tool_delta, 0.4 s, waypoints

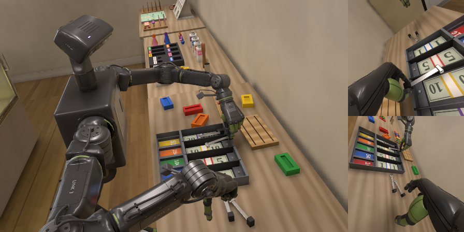R 37 664 576, 0 100 0, 53 0 85, 77, tips 15 1 124, 24 92 126, 6 93 125, -10 41 66, -22 39 59. L 141 761 1021, -1 100 0, -33 0 94, 5, tips 15 -32 124, 16 -60 125, 7 -45 62, -10 -42 56, -22 -41 51. Base. Camera 847, -7 53 84, 99 12 0

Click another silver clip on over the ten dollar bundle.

R500500500500500500499t500500500i500500500m500500500r500500500l500500499 L508513502500500523495t502482494i503518493m500501501r500500500l501500500 B500500500
